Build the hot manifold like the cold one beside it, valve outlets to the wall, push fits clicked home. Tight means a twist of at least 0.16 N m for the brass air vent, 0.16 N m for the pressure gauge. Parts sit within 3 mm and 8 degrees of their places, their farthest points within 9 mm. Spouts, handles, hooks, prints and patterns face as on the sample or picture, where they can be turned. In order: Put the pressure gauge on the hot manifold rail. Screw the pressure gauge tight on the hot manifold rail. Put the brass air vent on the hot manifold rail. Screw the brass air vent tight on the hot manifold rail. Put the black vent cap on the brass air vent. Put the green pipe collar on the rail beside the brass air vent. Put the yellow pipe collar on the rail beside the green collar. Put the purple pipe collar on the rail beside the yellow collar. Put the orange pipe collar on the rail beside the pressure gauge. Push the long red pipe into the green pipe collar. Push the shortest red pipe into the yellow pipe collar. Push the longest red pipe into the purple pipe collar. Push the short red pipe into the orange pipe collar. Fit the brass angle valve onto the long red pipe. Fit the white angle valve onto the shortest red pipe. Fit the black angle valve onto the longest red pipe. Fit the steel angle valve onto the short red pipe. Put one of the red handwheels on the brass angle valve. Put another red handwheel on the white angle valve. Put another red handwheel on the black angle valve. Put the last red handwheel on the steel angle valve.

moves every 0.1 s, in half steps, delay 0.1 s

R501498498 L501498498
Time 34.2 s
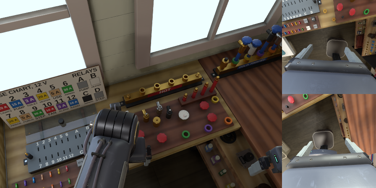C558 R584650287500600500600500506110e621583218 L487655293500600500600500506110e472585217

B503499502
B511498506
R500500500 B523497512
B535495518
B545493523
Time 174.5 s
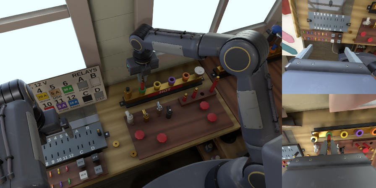C558 R501689386501600500594499534010e560602344 L434655309500600500594500534110e468583240

R503496499
R501494498500500500500
hold
hold
hold
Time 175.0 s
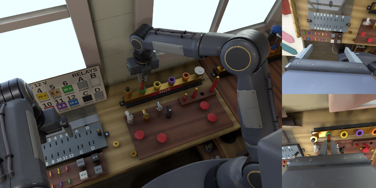C558 R501689386500600500594500533010e560602344 L434655309500600500594500534110e468583240

R501494498502500501518
hold
hold
R501494498500500500500
hold
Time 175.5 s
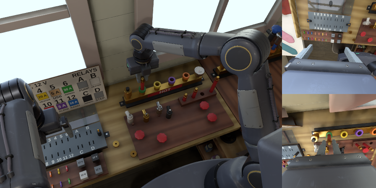C558 R501688386500600500594500534028e561601344 L434655309500600500594500534110e468583240

hold
R503496499
R503482499
R507466498
R527462495
R550472491
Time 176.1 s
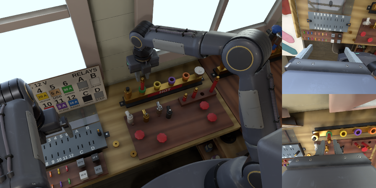C558 R501685386500600500594500533028e561600343 L434655309500600500594500534110e468583240

R577500488
R590532486
R597550484
R597550484
R595548484
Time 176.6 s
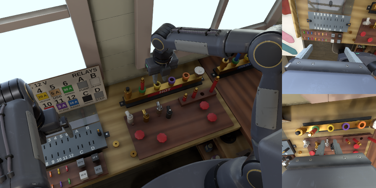C558 R520688383500600500594500533028e575594339 L434655309500600500594500534110e468583240

R593548483
R584544486
R572536488
R550524491
R531514492
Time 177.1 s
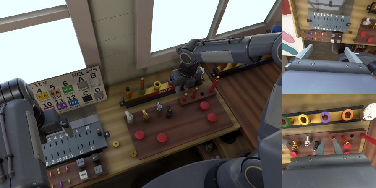C558 R543700380500600500594500534028e587591338 L434655309500600500594500534110e468583240

R516508497
R509504499
hold
hold
hold
hold
